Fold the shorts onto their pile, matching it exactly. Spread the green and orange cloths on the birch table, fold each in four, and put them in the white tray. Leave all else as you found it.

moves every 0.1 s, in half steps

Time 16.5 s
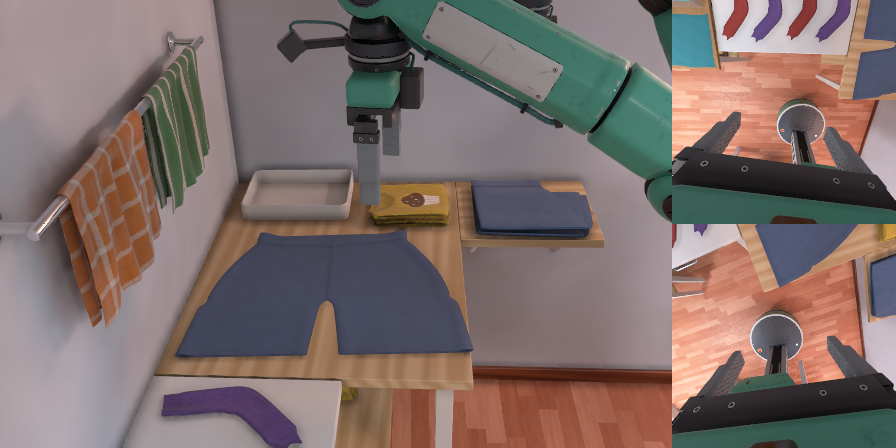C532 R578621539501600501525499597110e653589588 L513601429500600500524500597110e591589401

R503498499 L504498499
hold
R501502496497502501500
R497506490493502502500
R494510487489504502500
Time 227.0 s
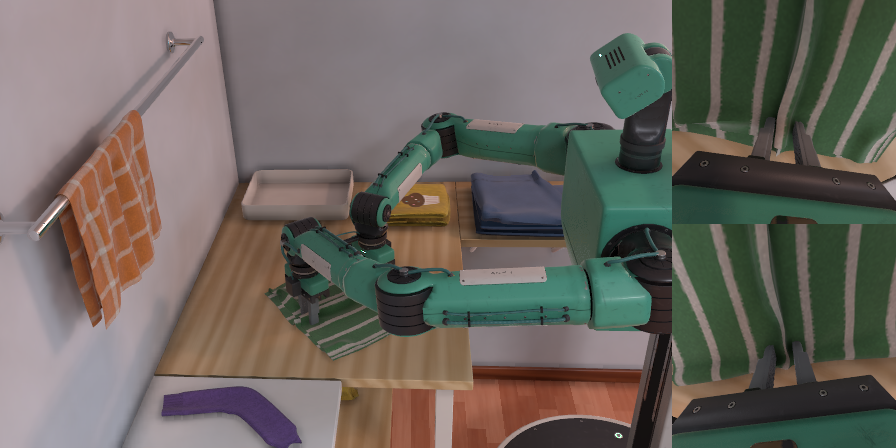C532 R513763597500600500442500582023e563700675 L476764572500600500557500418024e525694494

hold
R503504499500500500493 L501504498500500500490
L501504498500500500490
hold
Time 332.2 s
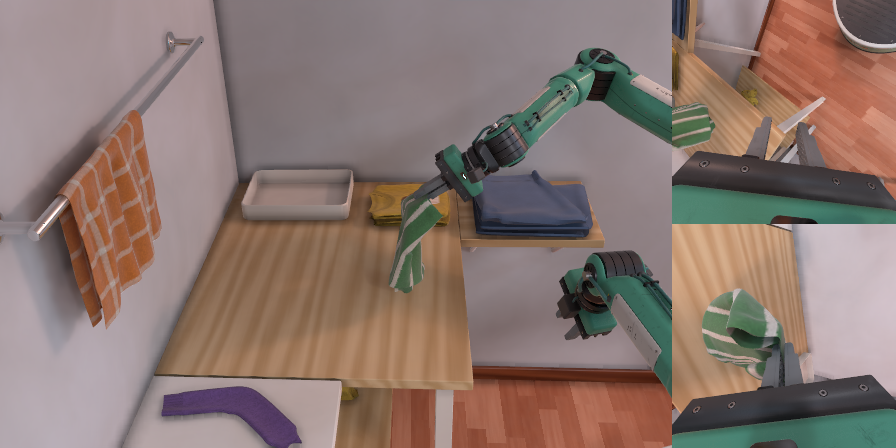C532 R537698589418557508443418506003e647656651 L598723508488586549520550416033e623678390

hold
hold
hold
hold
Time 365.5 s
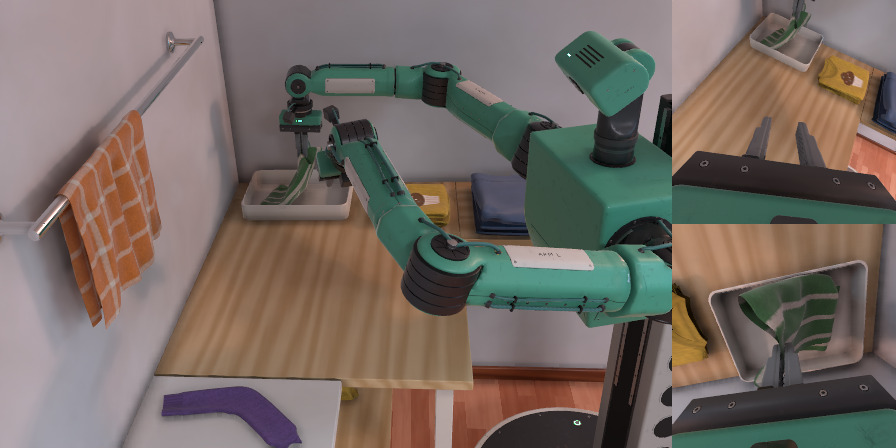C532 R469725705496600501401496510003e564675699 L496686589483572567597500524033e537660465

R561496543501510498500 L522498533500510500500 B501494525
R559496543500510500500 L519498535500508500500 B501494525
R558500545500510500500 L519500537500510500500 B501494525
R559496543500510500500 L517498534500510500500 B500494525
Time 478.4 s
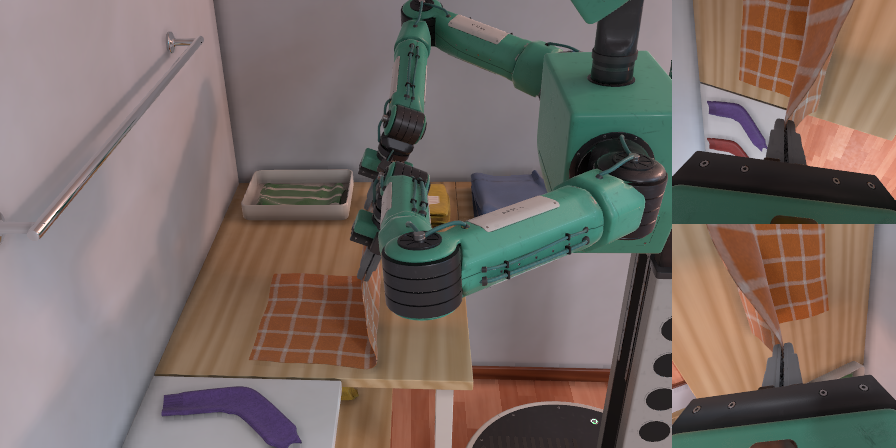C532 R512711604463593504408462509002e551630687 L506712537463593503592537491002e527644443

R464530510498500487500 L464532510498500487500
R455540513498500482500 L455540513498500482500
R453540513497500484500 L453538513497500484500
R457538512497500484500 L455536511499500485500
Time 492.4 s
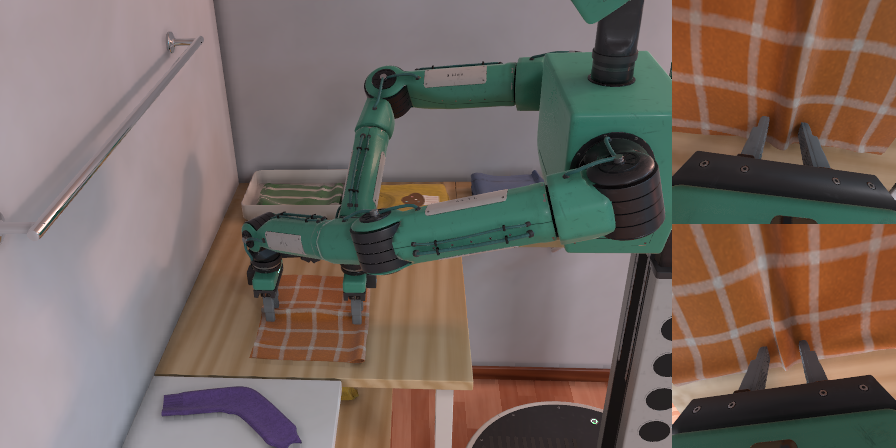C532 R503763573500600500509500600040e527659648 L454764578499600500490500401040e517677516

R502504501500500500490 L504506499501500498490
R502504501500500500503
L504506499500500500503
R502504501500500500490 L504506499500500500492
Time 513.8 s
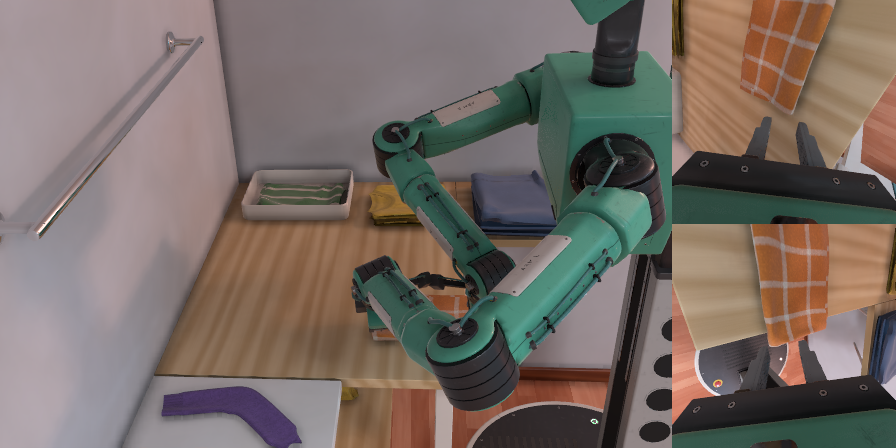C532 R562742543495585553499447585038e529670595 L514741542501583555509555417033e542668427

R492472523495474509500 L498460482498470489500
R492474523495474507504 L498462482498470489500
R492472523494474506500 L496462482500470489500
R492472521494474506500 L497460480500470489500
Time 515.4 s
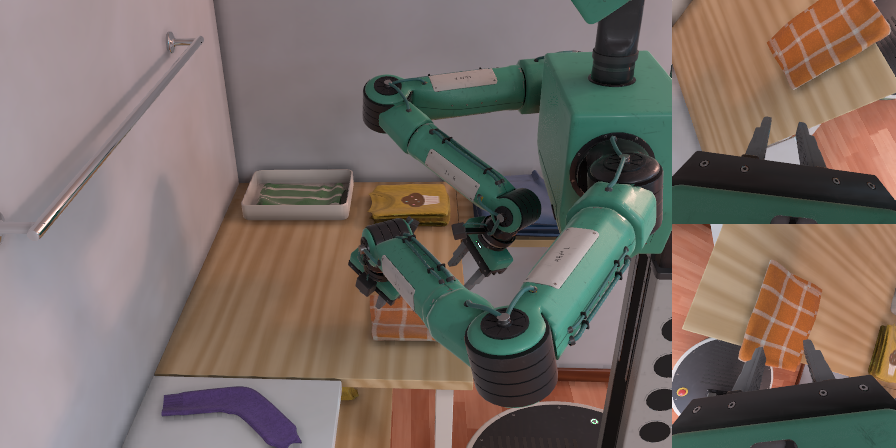C532 R556726554459586529461454580050e524650607 L511718529488587548568543440033e552657417

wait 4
R503500503
hold
hold
hold
B497501500
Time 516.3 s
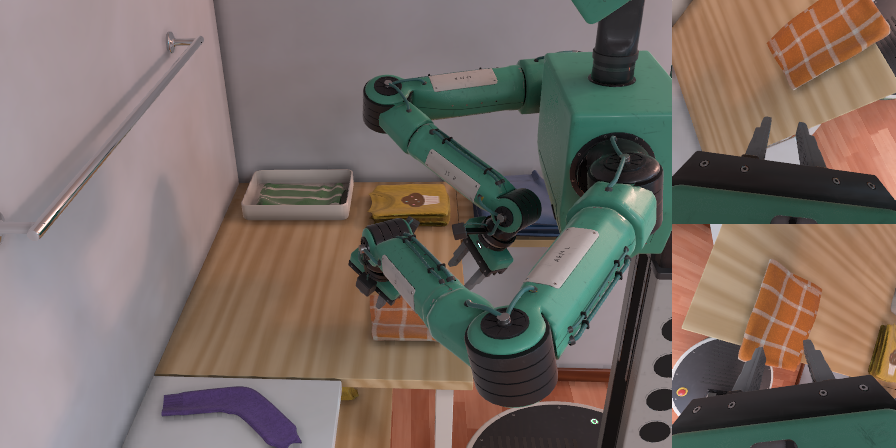C532 R556726555459586529461454580050e524650607 L511718529488587548567543440033e552657417

B489503500
B478506500
L509496499 B468509500
R509496499 B459512499
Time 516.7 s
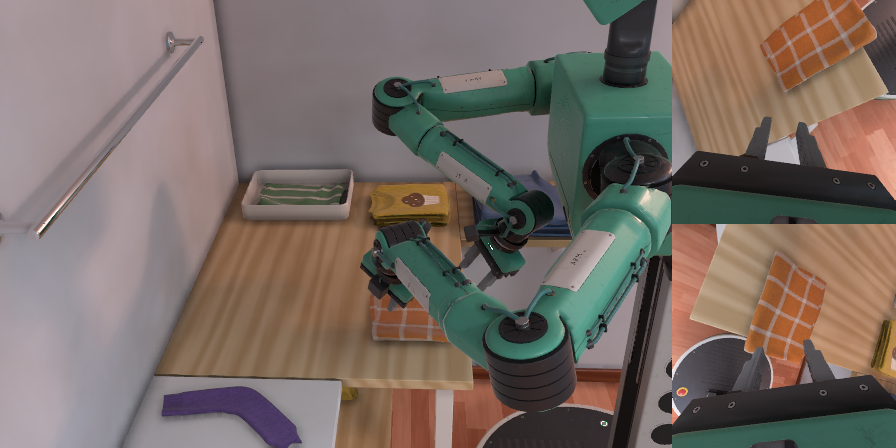C532 R564726552459587529461455580050e532650604 L518718526488587548567543440033e560657414

B450514499
B444516499
B439517500
B435519500
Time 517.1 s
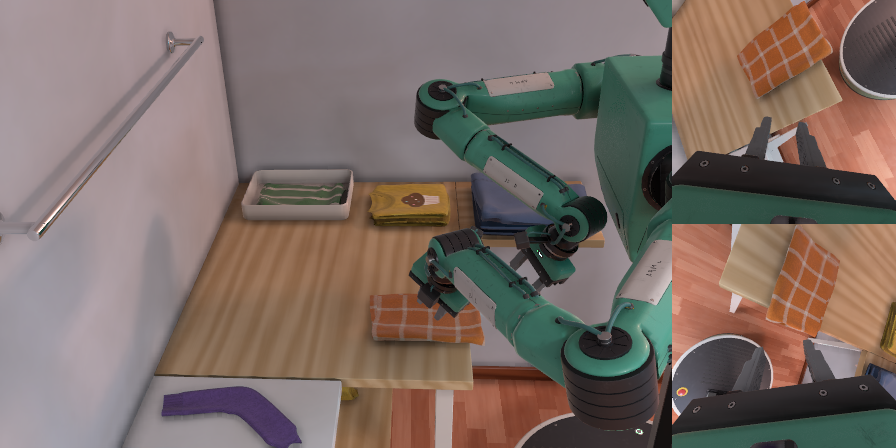C532 R586726543459587529461455580050e555650596 L541718517488587548567543440033e582657405

B434519500
B434519499
B435519499
B438518499
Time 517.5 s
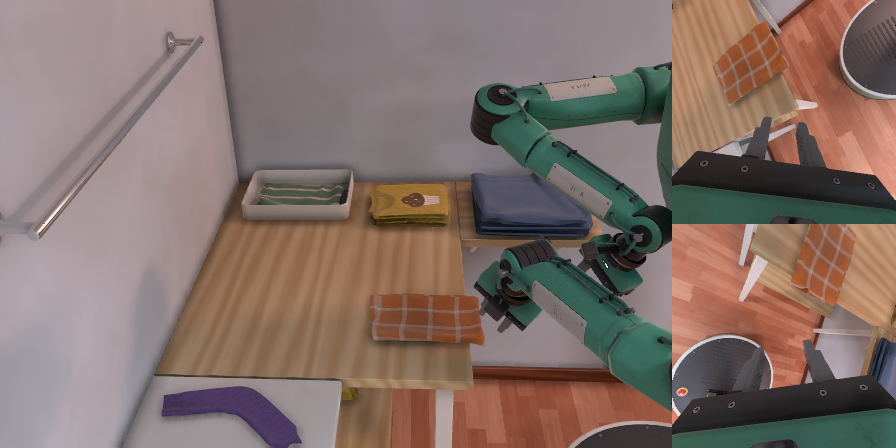C532 R613726532459586530461454580050e582650585 L568718507488587548567543440033e608657395

B443516500
B450514500
B458512500
B467510499
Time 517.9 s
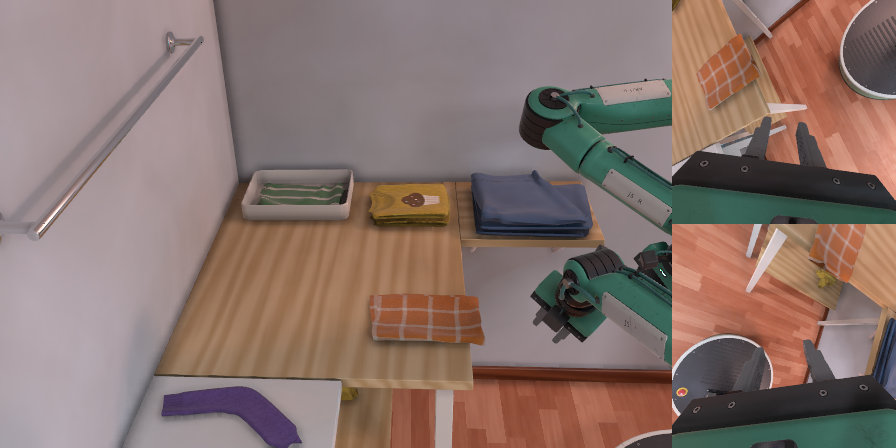C532 R634726524459586530462454580050e603650577 L589718498488587548567543440033e629657386

B477506500
B487503500
hold
hold
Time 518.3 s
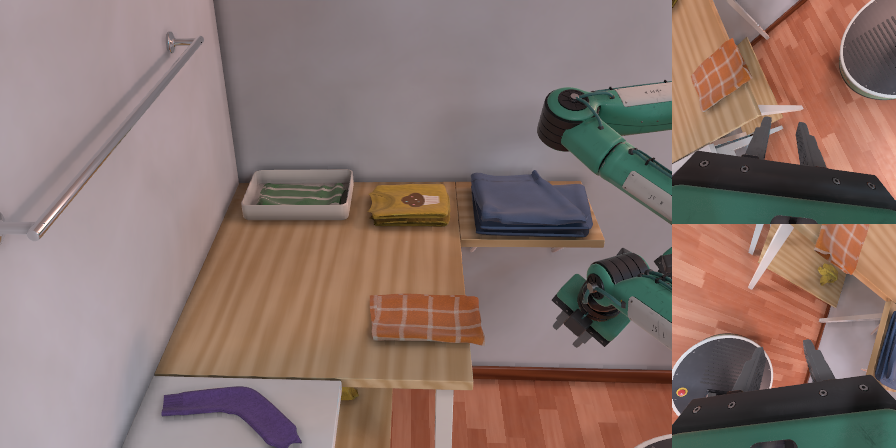C532 R640726522459586530462454580050e609650575 L595718496488587548567543439033e635657384

hold
hold
hold
hold
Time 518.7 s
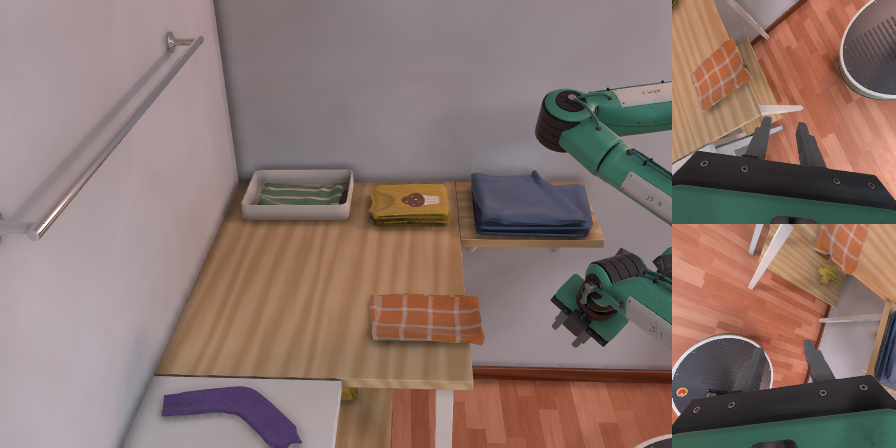C532 R640726522459586530462454580050e609650575 L595718496488587548567543439033e635657384

hold
hold
R480514520507492509500
R456530539517484519500
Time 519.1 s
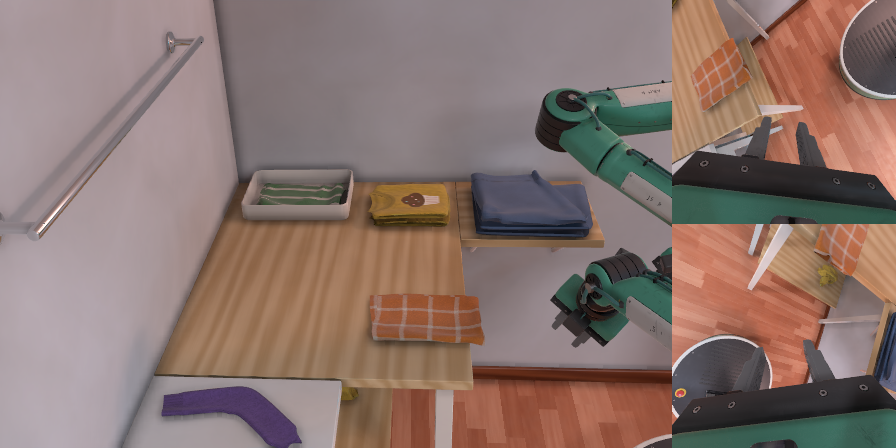C532 R639727523457585530461452579050e609649575 L595718496488587548567543439033e635657384

R444536548521482525500
R446536549521482525503
R447536547520480522500
R448534545520480522500
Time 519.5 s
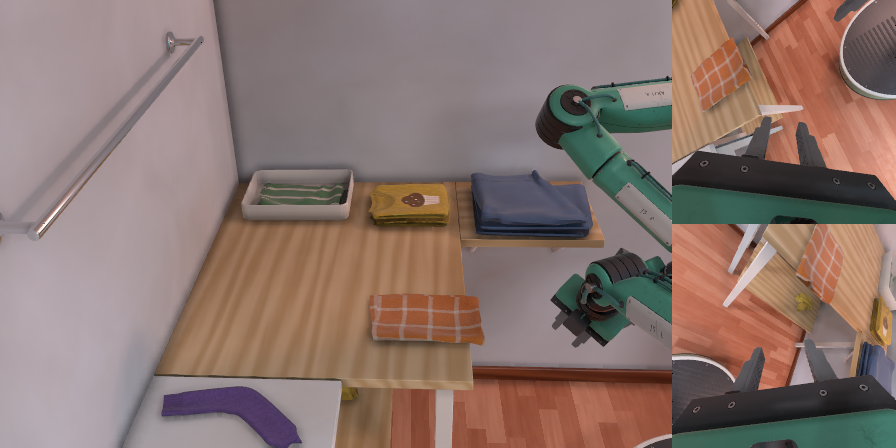C532 R626735533439571535460434564053e609647573 L595718496488587548567543439033e635657384

R448534545520480522500e502494482
R448534545519482524500e504502478
R448534545519482524500e500528500 Le500506500
R448534545522482523504e497554526
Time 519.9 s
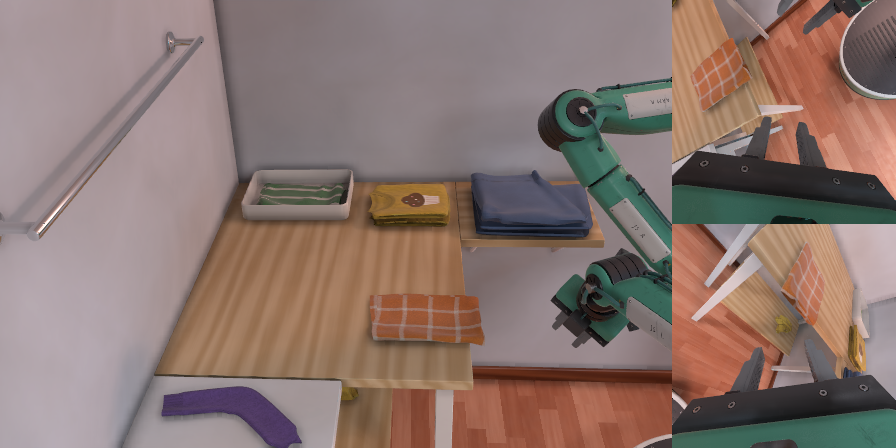C532 R615743542423554534465420548053e609649570 L595718496488587548567543439033e635657384

R448532545522482523500e498554529
R448536545520480522505e499560542
R448534543520480522500e502580582
R450534544520482522500e510598612
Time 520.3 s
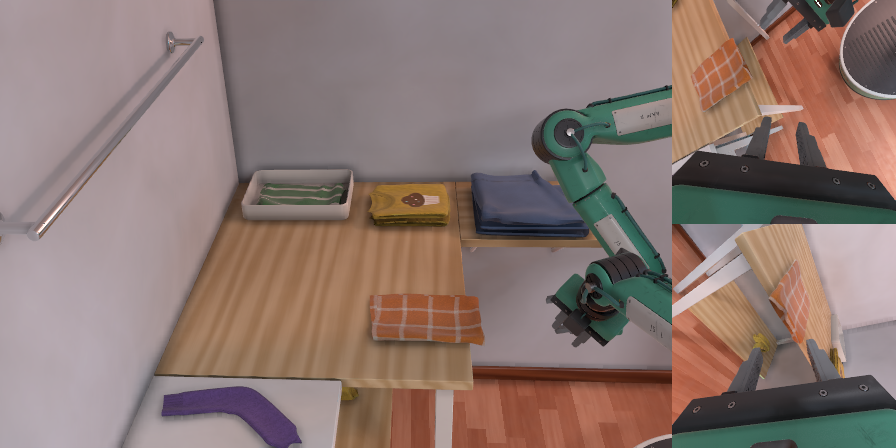C532 R603750551411536530473409531058e609663581 L595718496488587548567543439033e635657384

R451534546519482524500e520596614
R451534546519480524500e529584602
R450534544521480525500e533570591
R451534542522480523503e535560579
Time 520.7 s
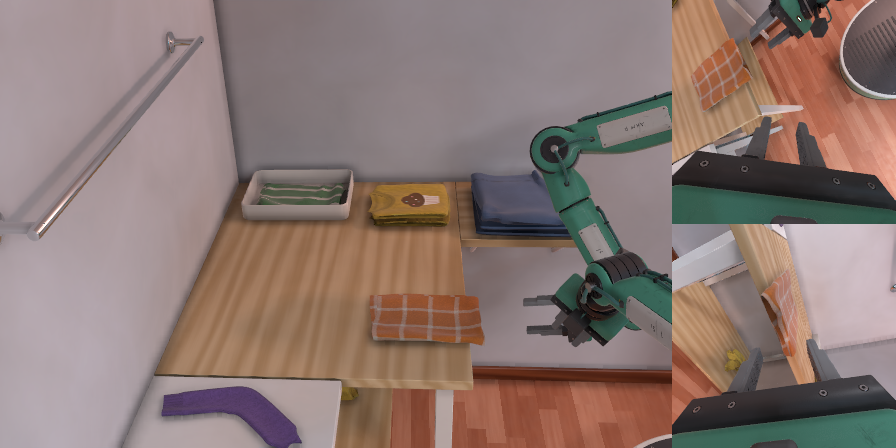C532 R592758560404516521487402514058e614681603 L595718496488587548567543439033e635657384

R451536542520480522500e535554568
R454534539518482521500e533548555
R471520526512488513500e520526533
hold
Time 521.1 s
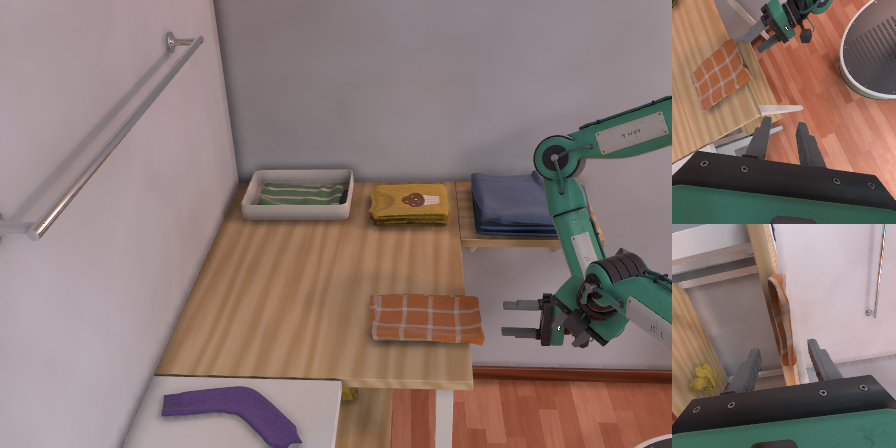C532 R583765567401500510500400500061e621690614 L595718496488587548567543439033e635657384

hold
hold
hold
R501498503499500502500
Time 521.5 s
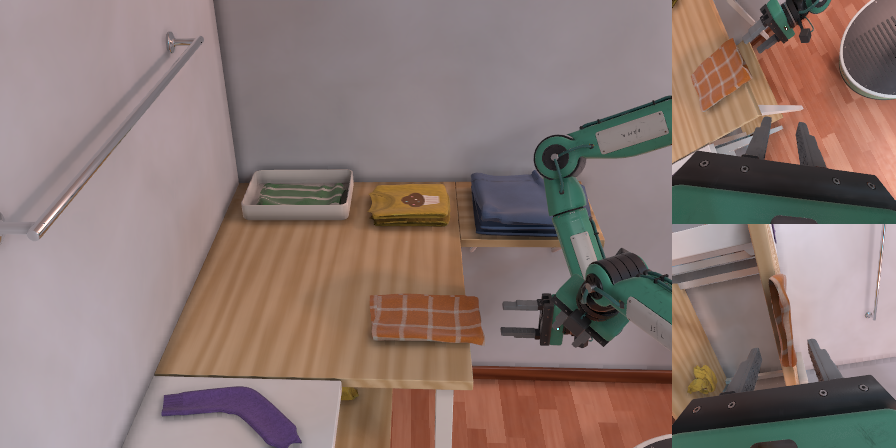C532 R583765567400500510500400500061e621690614 L595718496488587548567543439033e635657384

R493498502e505506504
R478500503500500506500e510514512
R464500506501500509497e517520519
R462500505501500509500e518524519
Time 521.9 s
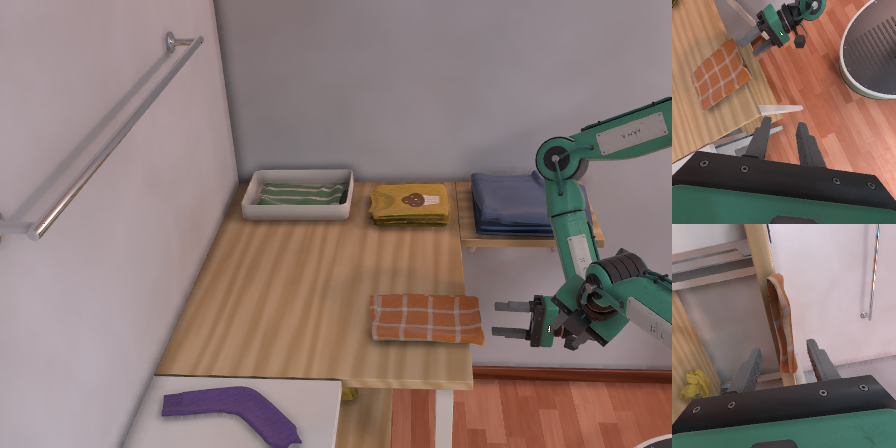C532 R577765568401496510504400500058e623693617 L595718496488587548567543439033e635657384

R462498505501500509500e517522517
R464500506501500509500e519524513
R471500504499498508500e516520510
R488500504501498504500
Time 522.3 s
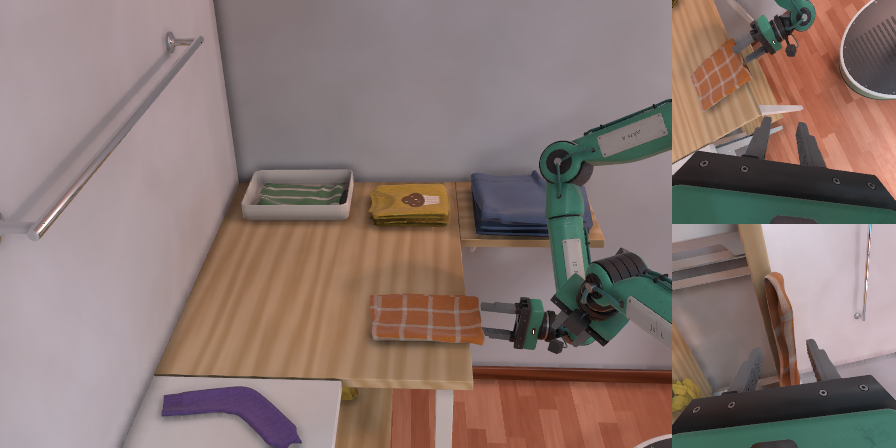C532 R570765568401490510510401499058e626697620 L595718496488587548567543439033e635657384

hold
R502496501500500500500
hold
R497498501500500500497
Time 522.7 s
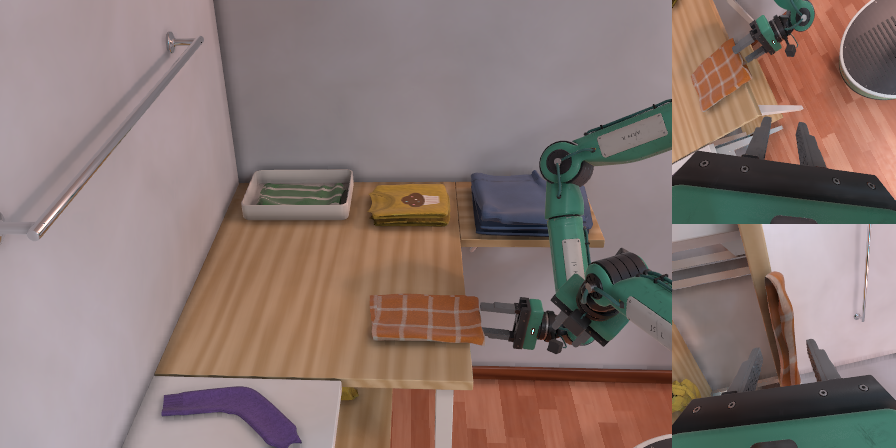C532 R570765568401490509510401499058e626697620 L595718496488587548567543439033e635657384

R493498502e505504504
R487496502e507508509
R486496503e509508510
R486496503500500500495e507508509
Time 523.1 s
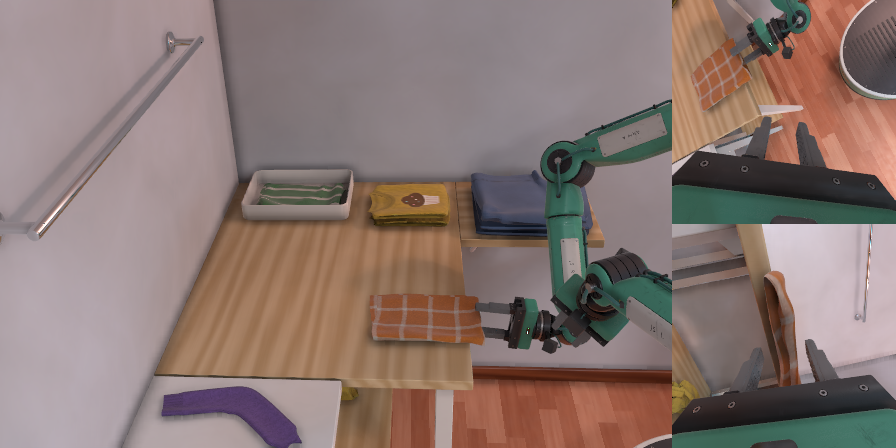C532 R567765569401490510510401499050e627698621 L595718496488587548567543439033e635657384

R486496503e508506507
R490498503498500499492e509508510
R495494502498500499500e510506512
R501496503499500497492e510506514
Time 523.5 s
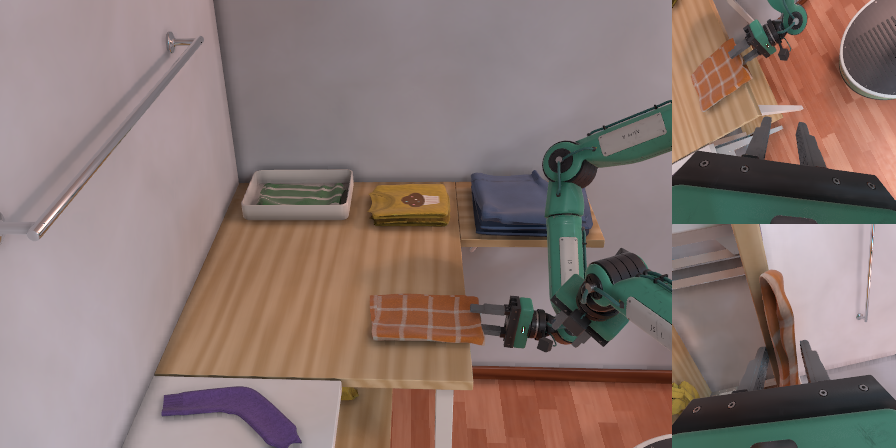C532 R565764569401490510510400500035e629700624 L595718496488587548567543439033e635657384

R502496501501500496500e510506512
R502496501501500496491e510506512
R502496501499500497500e510506512
R504496501499500497490e510508512
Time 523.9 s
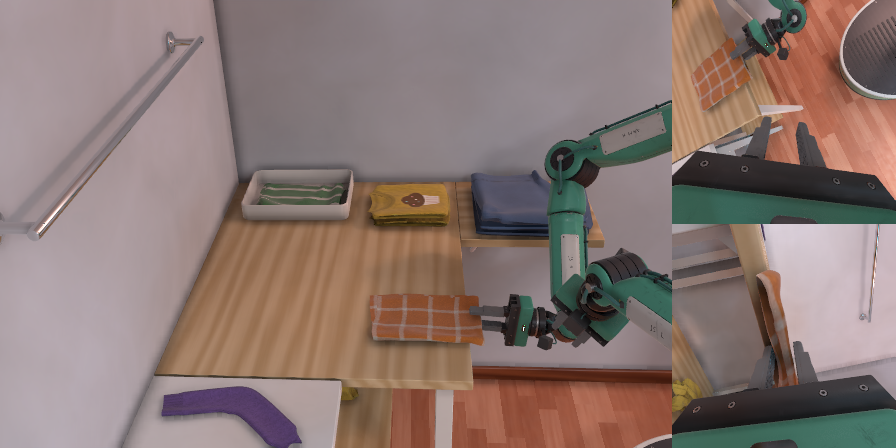C532 R565764569401493510507400500016e632701627 L595718496488587548567543439033e635657384

R504496501499500497492e510506512
R502496501499500497492e509504510
R502496501501498498492
R502496501501498498493
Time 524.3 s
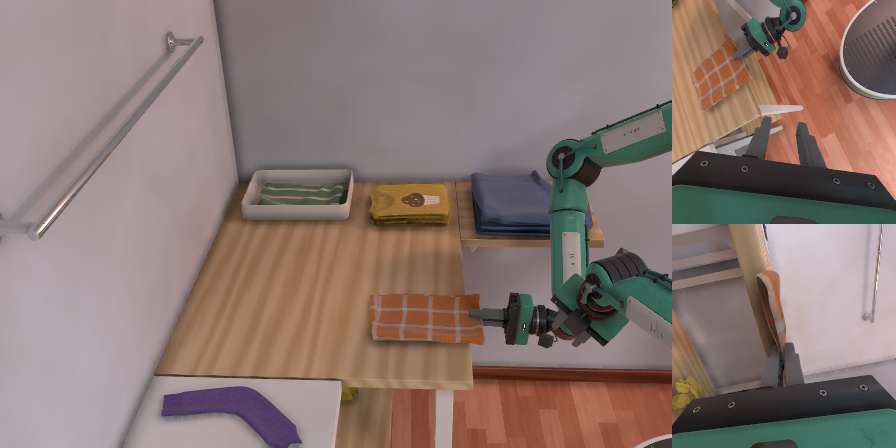C532 R565763569401495509505400499004e633702629 L595718496488587548567543439033e635657384

R502496501499500497500
R502496501499500497495
hold
hold
hold
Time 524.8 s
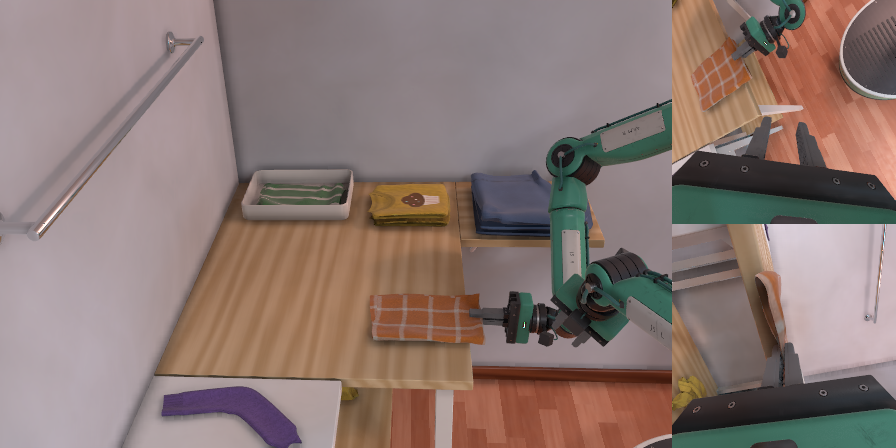C532 R565763569400496509504400500004e633701630 L595718496488587548567543439033e635657384

R500488500499500491500
R499480502498500482500
R499474504497500478500
R499474502497500478500
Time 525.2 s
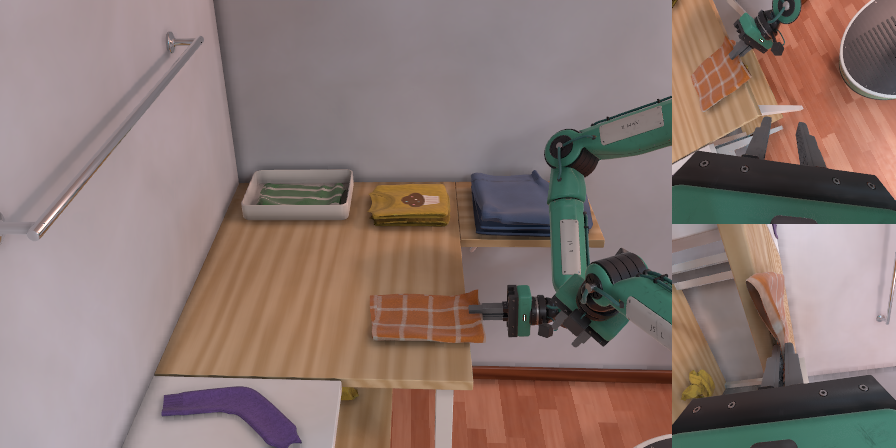C532 R565760569401507509493400501004e633696634 L595718496488587548567543439033e635657384

R497472501497500478500
R497474501497500478500e491462520
R492474505497500473500e488454521
R485474505496500469500e490450522
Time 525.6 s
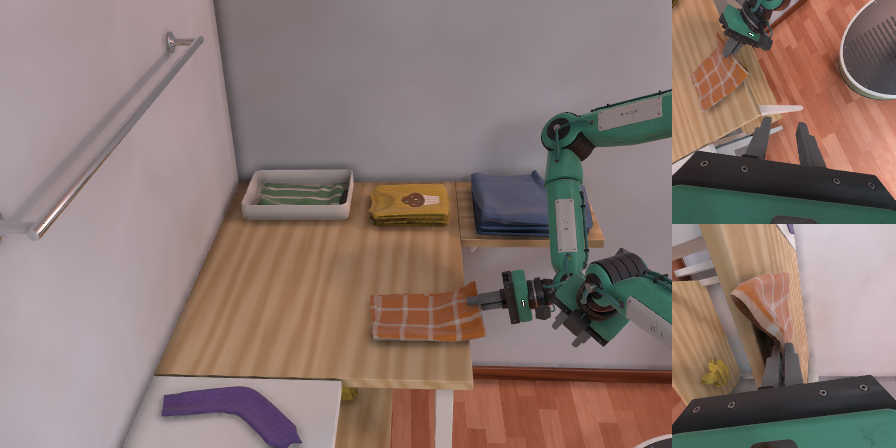C532 R564755569403524509476403503004e631688639 L595718496488587548567543439033e635658384

R483472506497500467500e492446523
R482474508498500465500e491446520
R482474508496500464500e489442517
R482472508495500466500
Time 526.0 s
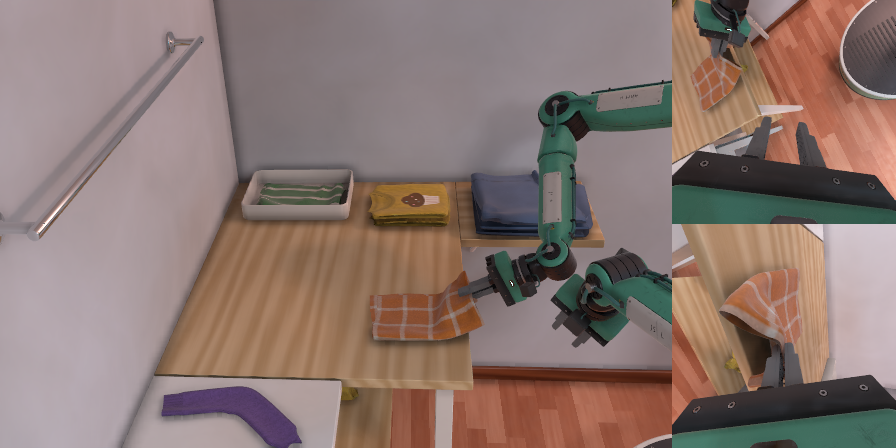C532 R559749571413548509452412505004e629677643 L595718496488587548567543439033e635658384

R483470506495500466500
R485472505498500465500
R487470508498500465500
R486470510496500464500
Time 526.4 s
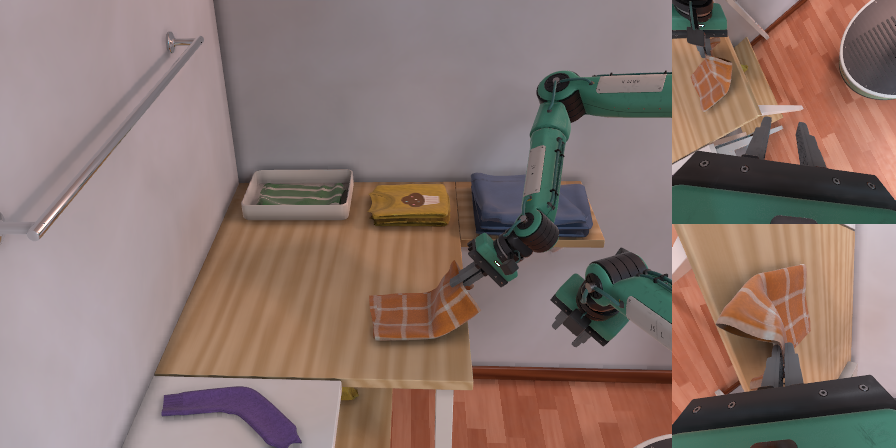C532 R556743572427568507432427506004e627665645 L595718496488587548567543439033e635657384

R484466515495500466500e490440498
R482462521497500467500
R482458525497500467500
R482458527495500466500
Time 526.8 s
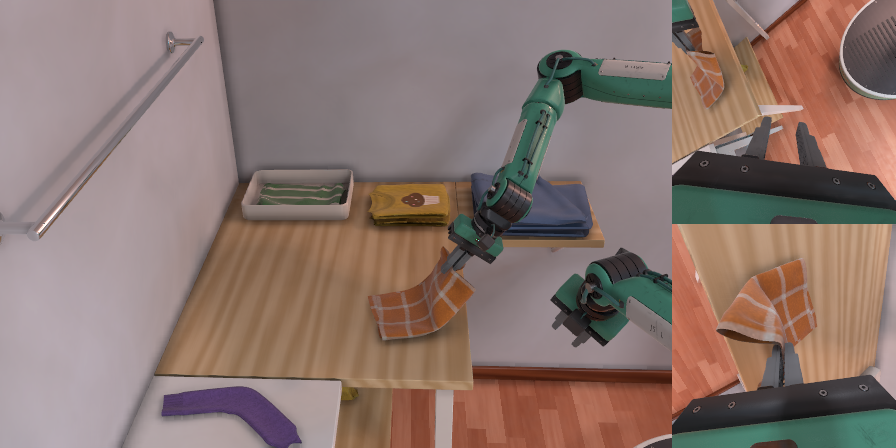C532 R551736576445584506417445508004e626653645 L595718496488587548567543439033e635657384

R482458527495500468500
R482458525496500469500
R482456525497500467500
R482456525497500467500
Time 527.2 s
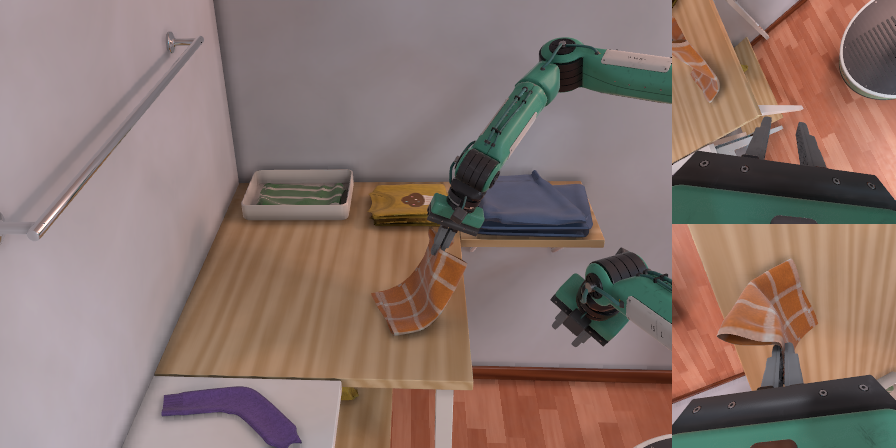C532 R547727582466594503406466509004e625646645 L595718496488587548567543439033e635657384

R484456526497500467500
R486454527496500469500
R498450535497500478500e496482492
R513446545499500485500e510476512
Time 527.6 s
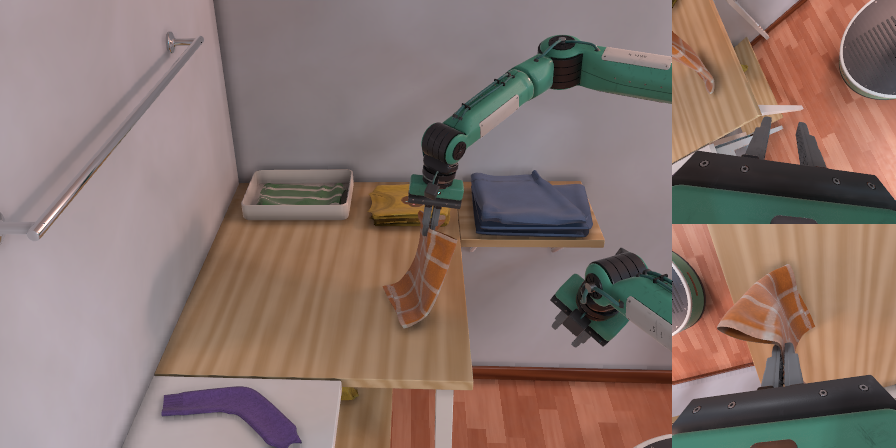C532 R543718588487599501401487510004e624643642 L595718496488587548567543439033e635657384

R519442552500500489500e516476521
R521442552500500489500e518478521
R519440552500500489500e517478519
R519442552498500489500e517482519
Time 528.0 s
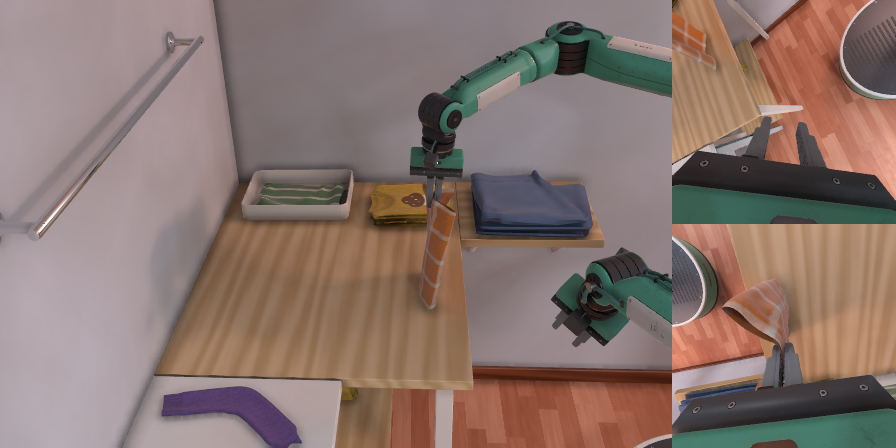C532 R547706598494600501401494509004e628637647 L595718496488587548567543439033e635657384

R518442551498500489500e517480517
R519442552500500489500
R519440552500500489500
R519446547500500489500
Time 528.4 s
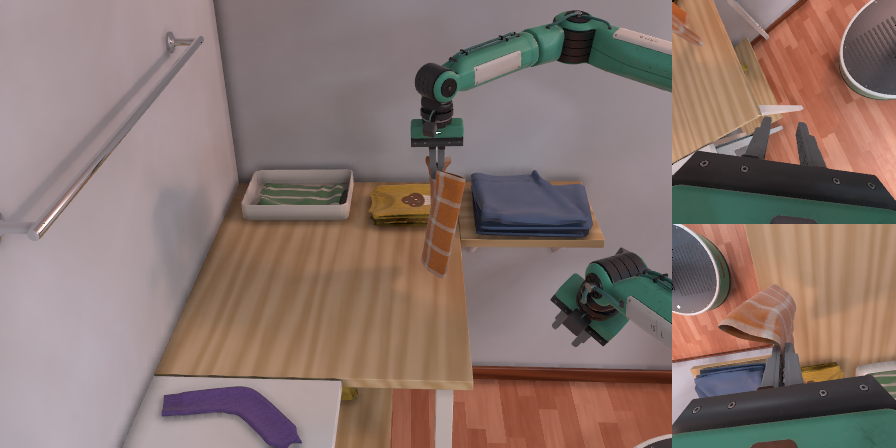C532 R551694609502600499400502509004e633633652 L595718496488587548567543439033e635657384

R512464530
hold
hold
hold
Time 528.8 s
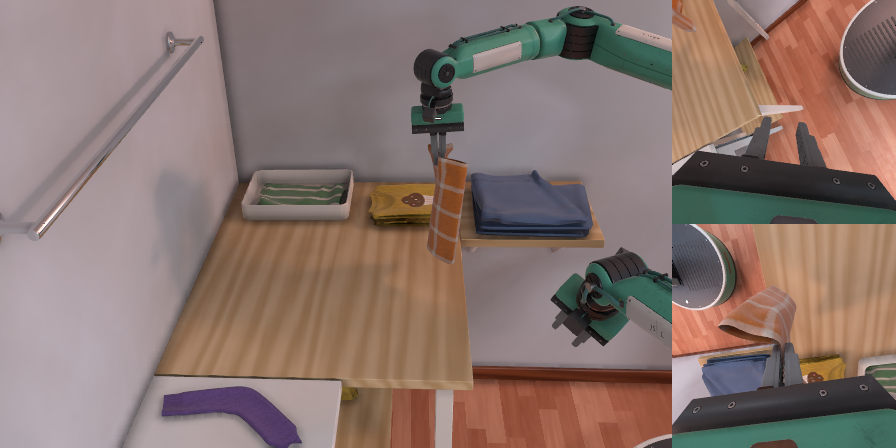C532 R552690613505600500401505509004e634631653 L595718496488587548567543439033e635657384

hold
hold
R503498499
hold
